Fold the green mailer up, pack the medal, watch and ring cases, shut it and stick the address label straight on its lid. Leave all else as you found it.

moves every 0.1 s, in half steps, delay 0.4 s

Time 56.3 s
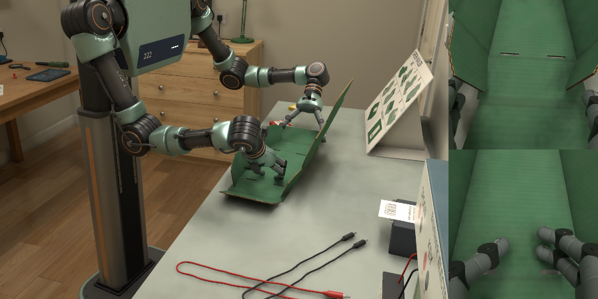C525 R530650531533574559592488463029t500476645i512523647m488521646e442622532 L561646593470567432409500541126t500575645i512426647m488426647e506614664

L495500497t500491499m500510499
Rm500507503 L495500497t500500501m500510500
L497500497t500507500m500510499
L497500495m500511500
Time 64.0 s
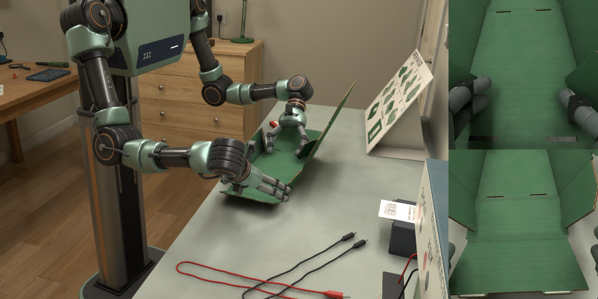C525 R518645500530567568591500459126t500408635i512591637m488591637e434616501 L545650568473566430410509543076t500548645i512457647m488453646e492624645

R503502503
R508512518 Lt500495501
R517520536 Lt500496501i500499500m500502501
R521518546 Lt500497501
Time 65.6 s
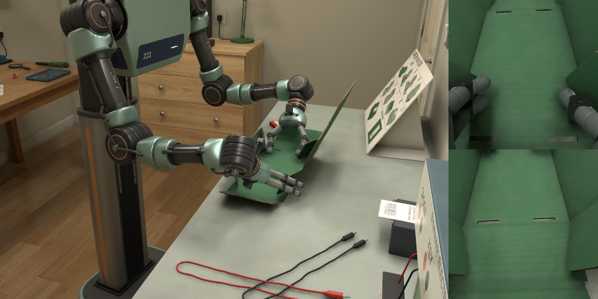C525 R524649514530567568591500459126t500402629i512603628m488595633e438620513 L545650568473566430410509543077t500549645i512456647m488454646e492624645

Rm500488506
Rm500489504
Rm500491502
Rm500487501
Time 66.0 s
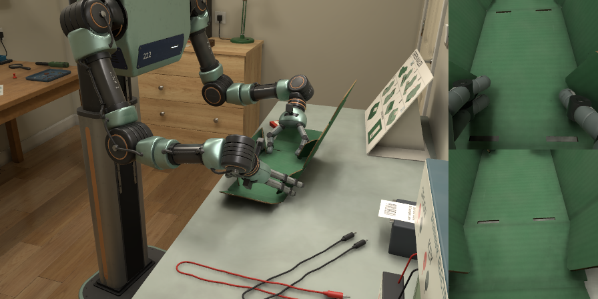C525 R524649514530567568591500459126t500401629i512603628m488581643e438620513 L545650568473566430410509543077t500549645i512456647m488454646e492624645

Rm500487500
Rm500488500
Rt500501500m500501500
Rt500508506i500494505m500495502
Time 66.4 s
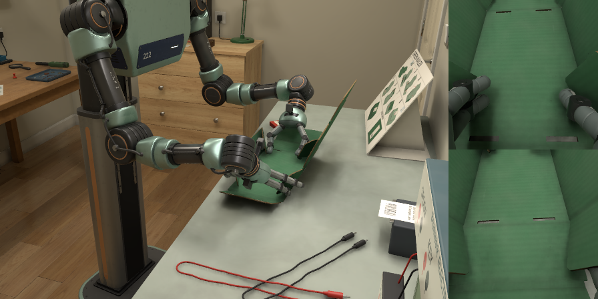C525 R524649514530567568591500459126t500401628i512603628m488567647e438620513 L545650568473566430410509543077t500549645i512456647m488454646e492624645

Rt500517511i500487509m500486503
Rt500523513i500483511m500478502
Rt500519509i500486508m500481501
Rt500518508i500485507m500482499
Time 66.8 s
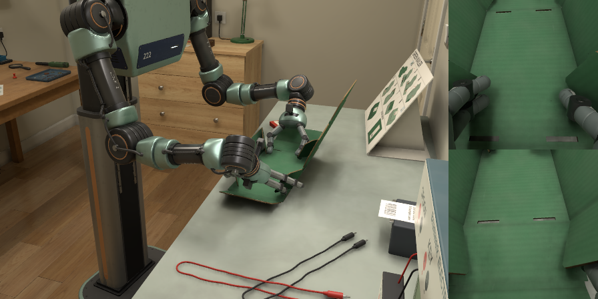C525 R524649514530567568591500459126t500402629i512602630m488560647e438620513 L545650568473566430410509543077t500549645i512456647m488454646e492624645

R500500502t500519508i500481507m500482497
Rt500518507i500482506m500483496
Rt500523507i500478508m500480495
Rt500528502i500475506m500479495
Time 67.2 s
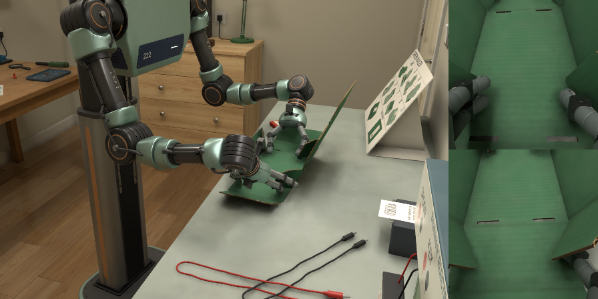C525 R524649514531567568591499459120t500425642i512583641m488543649e438620513 L545650568473566430410509543077t500549645i512456647m488454646e492624645

R502498500t500522499i500480503m500485496
Rt500513497i500485500m500491498
R500498502t500509496i500487498m500492499
Rt500505496i500490497m500493500
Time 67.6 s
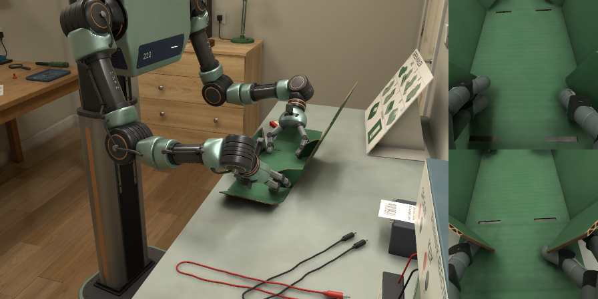C525 R524649514530567568591500459080t500445650i512562649m488524644e438620513 L545650568473566430410509543077t500549645i512456647m488454646e492624645

Rt500514494i500482495m500518504
R500498500t500508497i500487496m500523504
Rt500500499i500494498m500524503
Rt500492501i500503500m500515501
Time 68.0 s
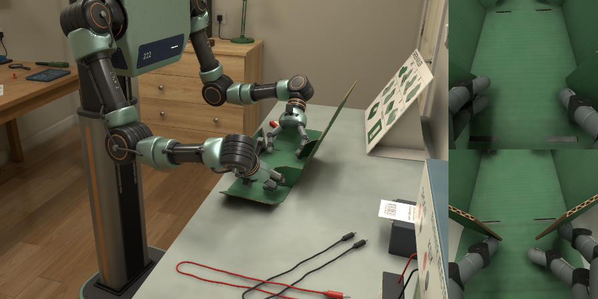C525 R524648514530567568591500459043t500465646i512543649m488508642e438620513 L545650568473566430410509543077t500549645i512456647m488454646e492624645

Rt500490502i500506501m500510501
R500498502t500491502i500506501m500507501
Rt500493501i500505501m500506501
Rt500495500i500504500m500504500
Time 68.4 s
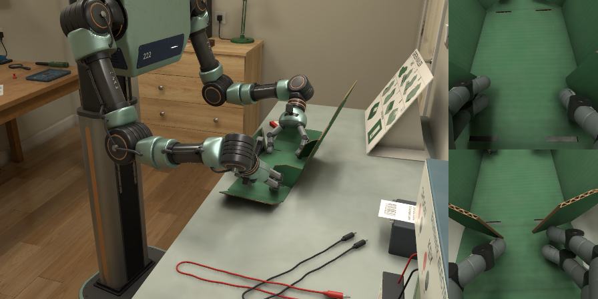C525 R524648514530567568591500459047t500469644i512534646m488533646e438620513 L545650568473566430410509543077t500549645i512456647m488454646e492624645

Rt500496500m500503500
R502498500i500502500m500502500
Rt500498500i500502500m500502500
hold
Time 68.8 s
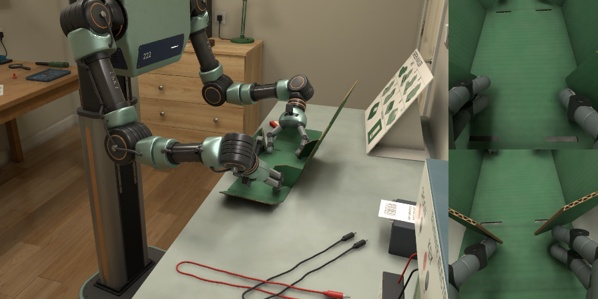C525 R523648514530567568591500459063t500460645i512540647m488540647e437620513 L545650568473566430410509543077t500549645i512456647m488454646e492624645

R500498502t500499500
Rt500499500
hold
Rt500505500i500496500m500480502
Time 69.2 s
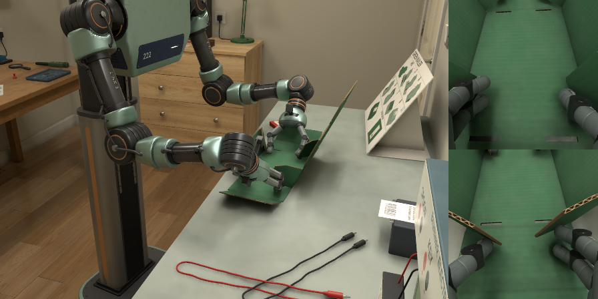C525 R523648514530567568591500459068t500457645i512542646m488542647e438620513 L545650568473566430410509543077t500549645i512456647m488454646e492624645

Rm500460500
R500498502m500463499
Rt500497500i500501500m500511499
Rm500531498
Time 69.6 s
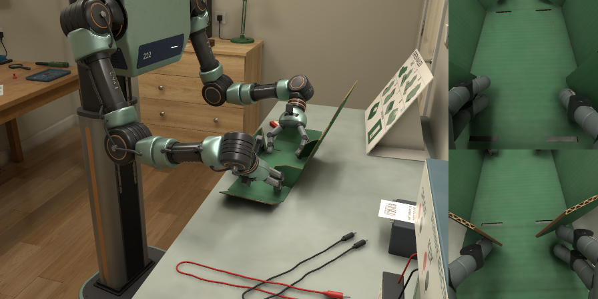C525 R523647514530567568591500459067t500457645i512543647m488539648e437620513 L545650568473566430410509543077t500549645i512456647m488454646e492624645

R502498500
Rt500498500
hold
R500498500t500505500i500497500m500488502
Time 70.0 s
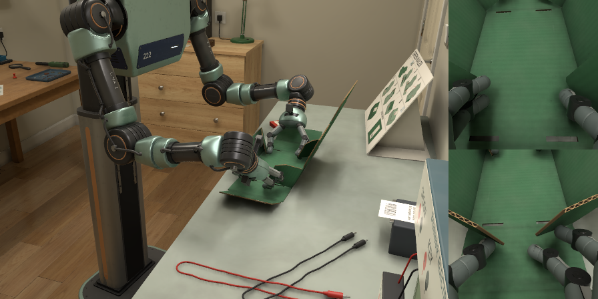C525 R523647515530567568591500459055t500459645i512542647m488520649e437620513 L545650568473566430410509543077t500549645i512456647m488454646e492624645

Rm500460500
R500498502
Rt500497500i500501500m500508499
Ri500501500m500529498
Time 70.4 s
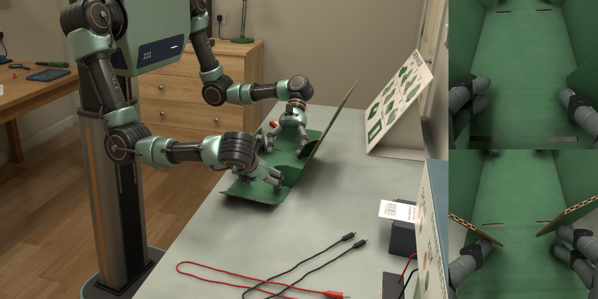C525 R523647515530567568591500459070t500456645i512543647m488543647e437620513 L545650568473566430410509543077t500549645i512456647m488454646e492624645

hold
Rm500516498
Rt500505500i500497500m500499500
Rm500461499
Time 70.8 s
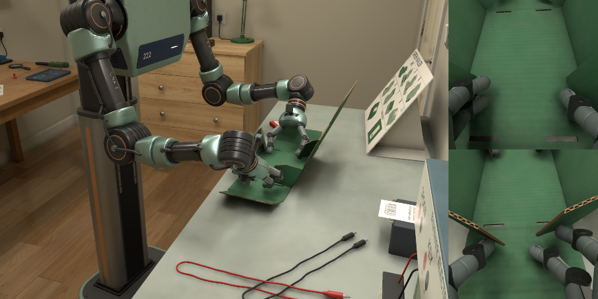C525 R523646515530567568591500459056t500458646i512543647m488520649e437620513 L545650568473566430410509543077t500549645i512456647m488454646e492624645

hold
Rt500497500i500501500m500505499
Ri500501500m500528498
hold
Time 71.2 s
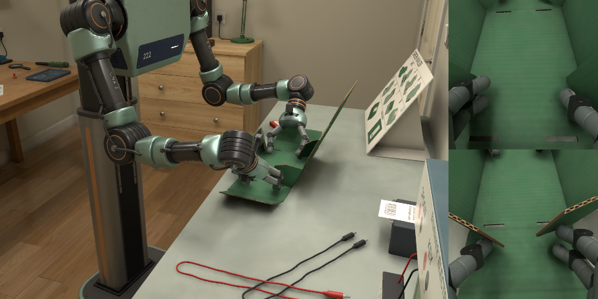C525 R523646515530567568591500459066t500458646i512543647m488539648e437620513 L545650568473566430410509543077t500549645i512456647m488454646e492624645

R500498502
hold
Rt500505500i500496500m500471501
Rm500460500
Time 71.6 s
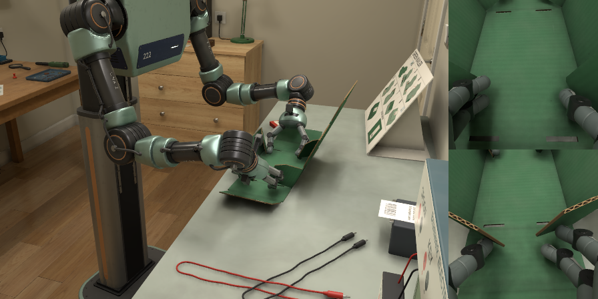C525 R523646515530567568591500459064t500457646i512543647m488533648e437620513 L545650568473566430410509543077t500549645i512456647m488454646e492624645

hold
Rt500497500i500501500m500513499
Rm500530499
R503502507500500502500
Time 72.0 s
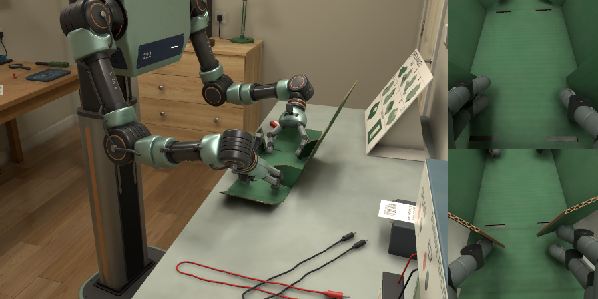C525 R523646515530567568591500459062t500458646i512543647m488530649e437620513 L545650568473566430410509543077t500549645i512456647m488454646e492624645

R506504520497500503500t500497500i500502500m500520498
R508506528496500501500t500497500i500502500m500512499
R509506533i500502500
R513508536500502500500t500498500i500502500
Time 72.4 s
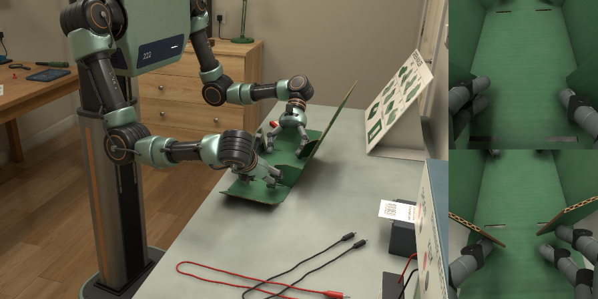C525 R523646515530567568591500459065t500456646i512543646m488534648e437620514 L545650568473566430410509543077t500549645i512456647m488454646e492624645

R516508538t500498500i500502500
R516508538502504500500
R516508538502504498500
R518506541500498492500t500499500
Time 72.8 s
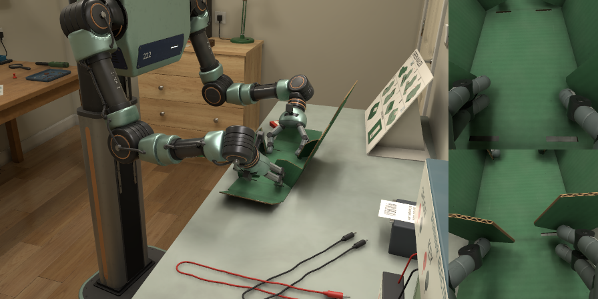C525 R525647522530569566591500459074t500454646i512545646m488545647e439621520 L545650568473566430410509543077t500549645i512456647m488454646e492624645

R516504538495492485500
R512512529495492487500
R509526516495496493500i500501501
R505526507499498496500
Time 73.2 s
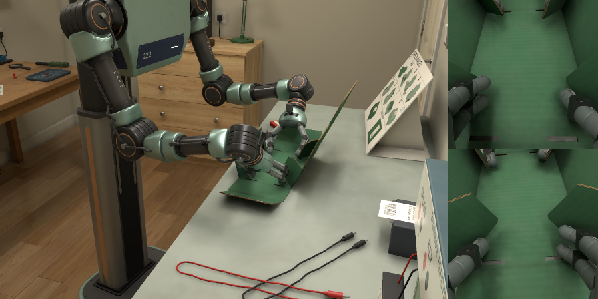C525 R528649530532567567591498458076t500453645i512546646m488546647e440622527 L545650568473566430410509543077t500549645i512456647m488454646e492624645

hold
Lm500501500
hold
Rt500500501
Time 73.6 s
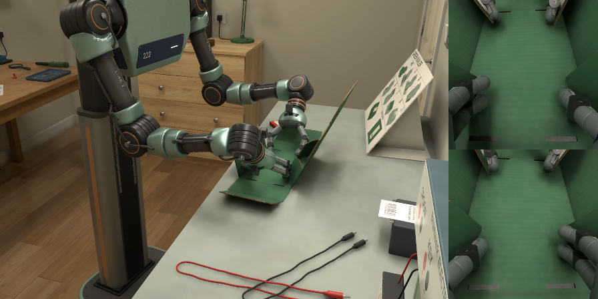C525 R530650534534566567592490462077t500452645i512547647m488546647e441622531 L545650568473566430410509543077t500548645i512456647m488453646e492624645

R502524500 L502524498
R504524499i500500499 L505524497 B498500501
R509524496496502499500 L510524494 B496499501
R511524494 L512524492501498496500 B494499502
R514524493t500501502 L516524491 B493499503
R516524491 L519524488501500496500 B491499503
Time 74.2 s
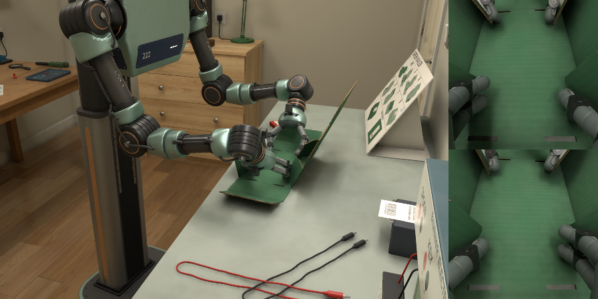C525 R530650534534566567592491462077t500452645i512546647m488546647e441622530 L545650568473566430410509543077t500548645i512455647m488453646e492624645

R519524490496504499500 L521524486 B489498503
R521526488m500501500 L524524485 B488498504
R523526487497504497500 L526524483 B487497505
R526526485 L529524482501500496500 B486497505
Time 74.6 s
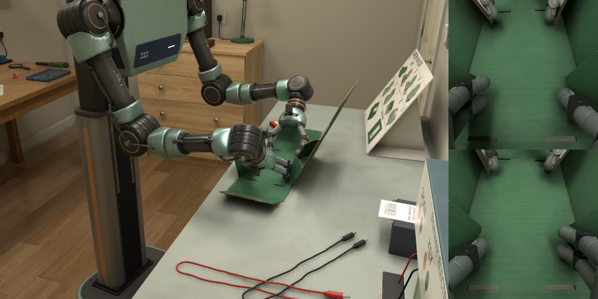C525 R530650534534566567592491463077t500452645i512546646m488546647e441621530 L545650568473566430410509543077t500548645i512455647m488453646e492623644

R526526485497504497500t500501500 L529524480 B485497505
R526526483497506497500 L529524480501500496500 B485498505
R528526484 L531524480 B484498506
R529524482i500501501 L531524480501500496500 B484497506
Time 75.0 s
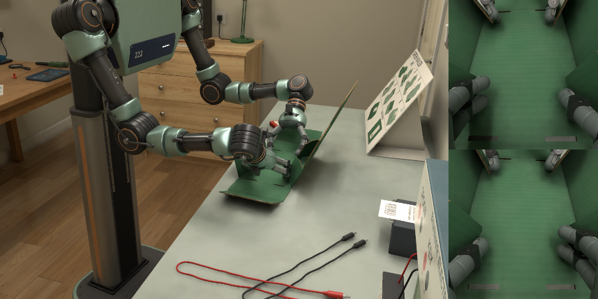C525 R530650534533567567592491463076t500452646i512546646m488546647e441619529 L545650568473566430410509543077t500548645i512455647m488453646e491622643

R528524484497504497500t500502501 L531524480 B484497506
R528524484497506497500 L531524480501500496500 B485497505
R526524483 L531524482 B485498505
R526524485 L528524484501500496500 B486498505
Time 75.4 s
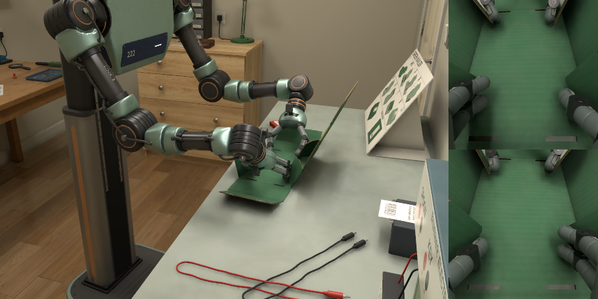C525 R530650534533567567592491463077t500452645i512546646m488546646e440615527 L545650568473566430410509543077t500548645i512455647m488453646e489617640

R525524487497504497500 L526524483 B487498505
R523524489 L523524487 B488498504
R521524490 L521524488501500496500 B489498503
R518524492497504497500t500502501i500500499m500499500 L519524490 B491498503
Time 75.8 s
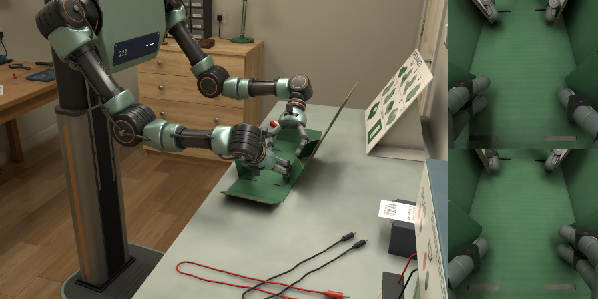C525 R530650534533566567592491463077t500452646i512546647m488547647e439612526 L545650568473566430410509543077t500548645i512455647m488453646e488613638

R514524493 L514524491 B493498503
R511524494 L512524492 B494499502
R509524496 L510524494 B495500501
Rt500503500 L507524497
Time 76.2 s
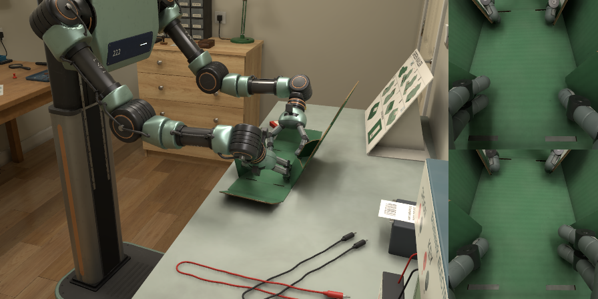C525 R530650534533567567593491463077t500452646i512546647m488547647e439608525 L545650568473566430410509543077t500548645i512455647m488453646e488609637

hold
hold
hold
Ri500500501
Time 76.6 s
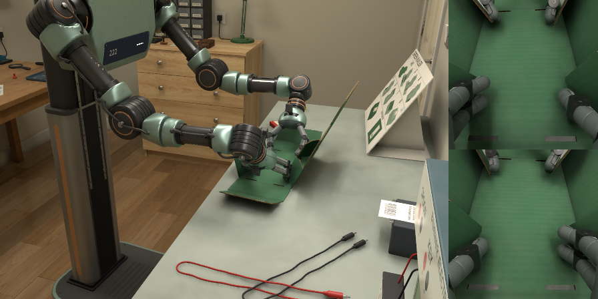C525 R530650534533567567593491463076t500453646i512546646m488546646e439607525 L545650568473567430410509543077t500548645i512455647m488453646e488607637

Rt500503501
hold
Ri500501500
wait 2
R496498479504510509500t500504500i500499499m500497500 L506516499500500498500
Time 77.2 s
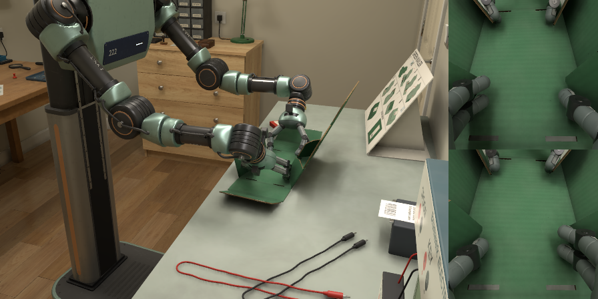C525 R530650534533567567592491463076t500453645i512546647m488546646e438607525 L545650568473567430410509543077t500548645i512456647m488453646e488607637

R489494457506518518500t500510500i500493500m500492500 L506526499500498498500
R479494436506514511500t500517498i500487499m500485499 L506528501
R471494428502506502500t500520497i500484499m500483499
R471488428t500510498i500490499m500490499
R476484433t500491502i500504501m500505501
R483478449500498500500t500487502i500508501
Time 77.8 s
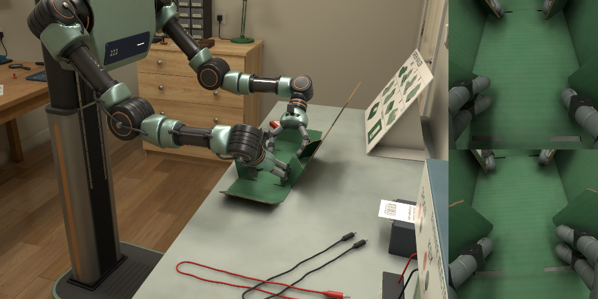C525 R528649526533567567590500456059t500463645i512539646m488539646e437607521 L546650568472566430410509543078t500551645i512456647m488457646e489606637

R488474462500496500500t500493502i500504501m500504501
R492472470t500499500m500501500
R492472470500496502500t500503500i500496500m500496500
R490472471t500506499i500495499m500495499
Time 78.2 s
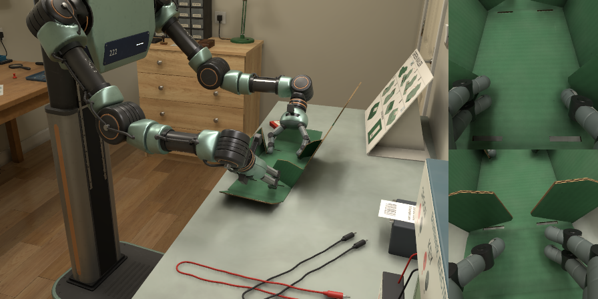C525 R522645513533567566589500455054t500465645i512535647m488535646e433606512 L546650568473566430410509543078t500551645i512456647m488457646e489606637

R490474469500496500500t500503500i500497500m500497500
R490476469499492496500t500504500i500496500m500497500
R491480467494488489500t500511498i500491499m500491499
R487494464488474473500t500501500i500499500m500499500
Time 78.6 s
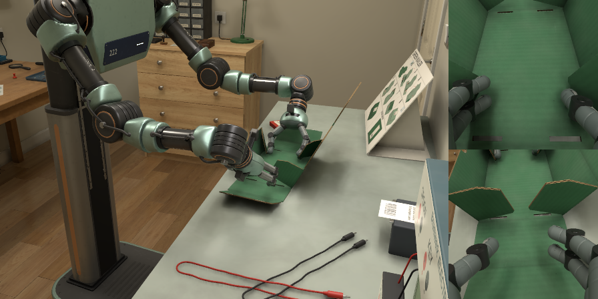C525 R519639506531567567591500458051t500465645i512534647m488534646e433603507 L546650568473566430410509543078t500551645i512456647m488457646e489606637

R486508462481460455500t500508499i500493499m500493499 L499528504
R486516462476452443500t500499501i500500501m500499501
R486520462475450439500t500504500i500497500m500497500
R485520464475448439500t500499501i500500501m500499501
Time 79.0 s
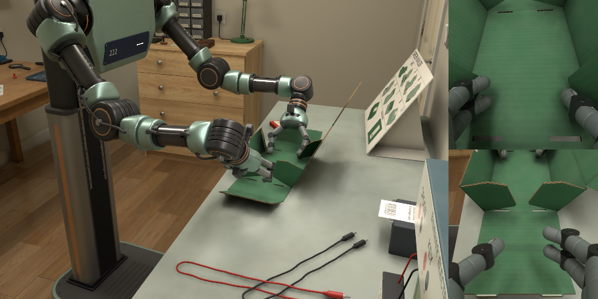C525 R516635499531567567594488468037t500473644i512527646m488528646e432600503 L546650568473566430410509543078t500551645i512456647m488457646e489606637

R486520462473448439500t500504499i500497499m500497499
R486520462473448439500t500500501i500498500m500498500
R487520464474450441500t500504499i500496499m500497499
R493520476477456446500t500500501i500498501m500498501
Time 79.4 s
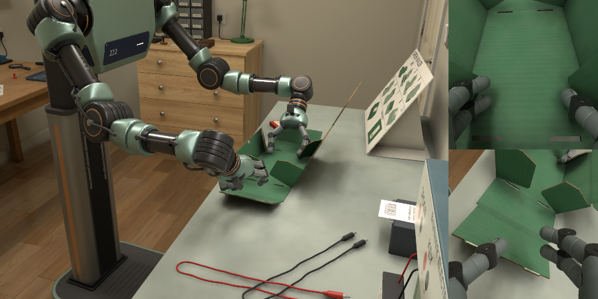C525 R513638492535566567587451503034t500475645i512526646m488526646e429600500 L546650568473566430410509543078t500551645i512456647m488457646e489606637

R498524491481462455500t500505499i500497500m500497500
R510524519489476475500t500501501m500498501
R520524541495488493500t500505499i500496499m500496499
R524524550498492500500t500511496i500491497m500491497
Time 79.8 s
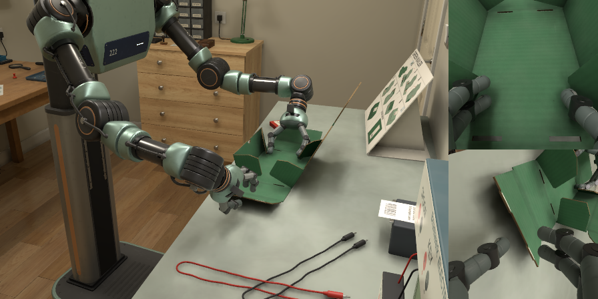C525 R509643484539562568544423546029t500477645i512523646m488523646e427598495 L546650568473566430410509543078t500551645i512456647m488457646e489606637

R522522548500494500500t500503500i500496500m500495500
R516514530t500502500i500499500m500498500
Rt500507498i500495499m500494499
Rt500500501i500500501m500500501
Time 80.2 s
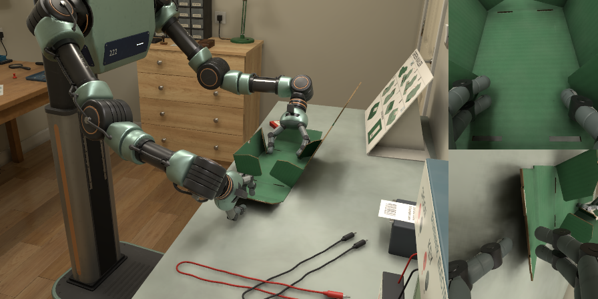C525 R512648490537561570528421555018t500483644i512518645m488518645e430598498 L546650568473566430410509543078t500551645i512456647m488457646e489606637

Rt500505499i500496499m500496499
Rt500510496i500491497m500491497
Rt500498501i500501500m500500501
Rt500503500i500497500m500497500
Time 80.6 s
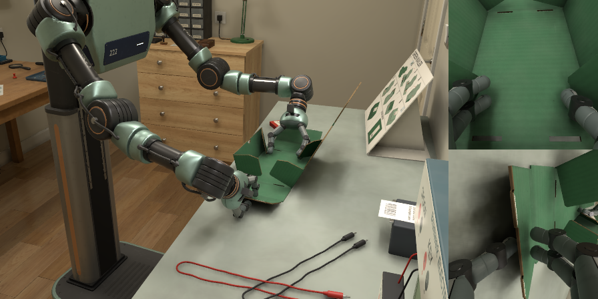C525 R514649494536561570528421555009t500488643i512514645m488514645e431599500 L546650568473566430410509543078t500551645i512456647m488457646e489606637

Rt500504499i500497500m500496499
Rt500514493i500489496m500488495
Rt500517490i500486494m500484493
Rt500517490i500486494m500484493
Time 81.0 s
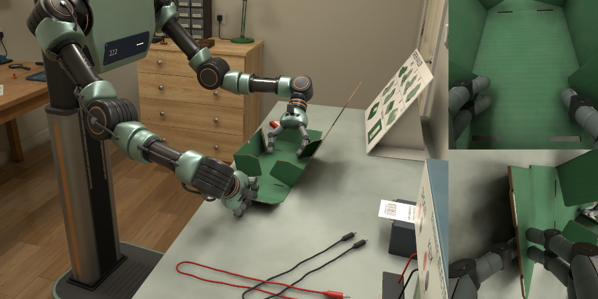C525 R514649494536561570528421555005t500490643i512512645m488511645e431599500 L546650568473566430410509543078t500551645i512456647m488457646e489606637

Rt500518490i500486494m500484493
Ri500486494
hold
Rm500484492
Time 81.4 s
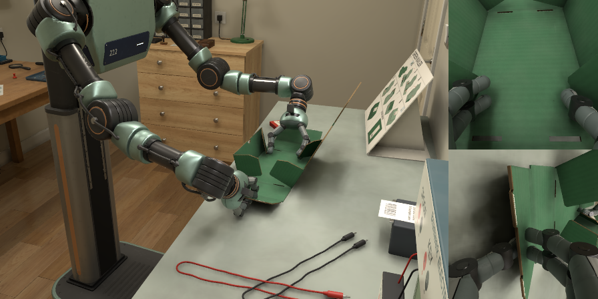C525 R514649494536561571528421554000t500493642i512508644m488509645e431599500 L546650568473566430410509543078t500551645i512456647m488457646e489606637

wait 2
R508472512487494505500
R513442525477490511500
R517430534479492512500
R518434539484496509500i500484493m500484493
R519438543
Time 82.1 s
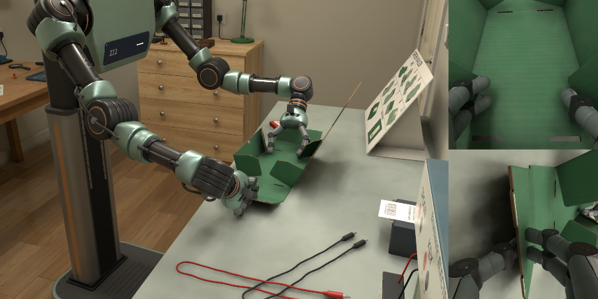C525 R514649494535562570528422555000t500494642i512508644m488509645e431600501 L546650568473566430410509543078t500551645i512456647m488457646e489606637

R520440547498500502500
R522450550t500516491i500483491m500483491
R526458557
R529466564
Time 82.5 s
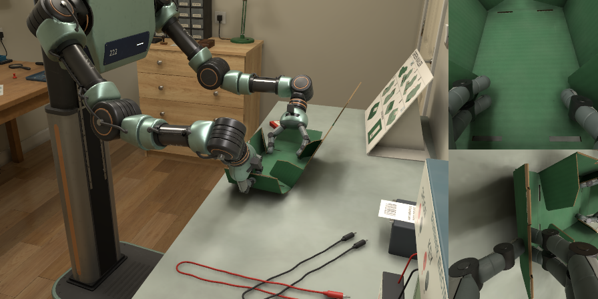C525 R517634501527574561530433568000t500495642i512509645m488509645e434601506 L546650568473566430410509543078t500551645i512456647m488457646e489606637

R527478563t500512494i500487493m500487493
R518488541t500504498i500495498m500495498
Rt500499500i500501500m500501500
Rt500497501i500501500m500501500
